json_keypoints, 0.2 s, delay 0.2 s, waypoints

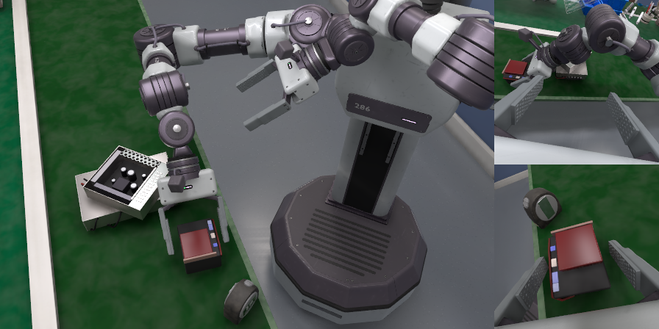R 542 -260 40, 57 47 -67, 63 -77 0, 100. L 315 -257 223, 45 -69 -57, -84 -54 0, 104. Camera 919 17 822, -59 -27 -76, -42 91 0
{"right": {"points": [473.0, -316.4, 120.3, 503.8, -213.8, 39.7, 579.7, -306.2, 39.8]}, "left": {"points": [261.5, -174.1, 292.0, 263.2, -290.1, 223.1, 366.9, -223.0, 223.5]}}

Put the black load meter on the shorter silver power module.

{"right": {"points": [484.0, -306.4, 102.8, 515.8, -203.9, 22.5, 590.7, -297.1, 22.3]}, "left": {"points": [262.2, -174.0, 291.7, 263.4, -290.4, 223.4, 367.2, -223.4, 222.7]}}
